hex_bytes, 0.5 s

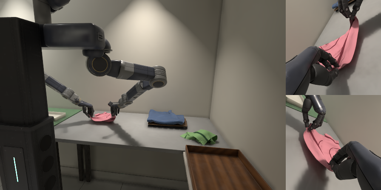R -213 402 1136, -19 95 25, -56 -31 77, 0, tips 15 54 118, 18 58 125, 4 57 124, -13 53 121, -28 55 109. L -408 423 1172, 9 99 7, -79 12 -61, 0, tips 19 -46 121, 24 -61 126, 3 -58 125, -13 -53 122, -28 -55 109. Base. Camera 1259, 0 21 98, 100 -2 0

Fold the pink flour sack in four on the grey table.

81B8DB51474D7CB88BFFF8008008008008008008008008008008008008008008008057DA3DDA7B7ED788FFF8057F480180080080080280C7FE80C80C802800800800800800800
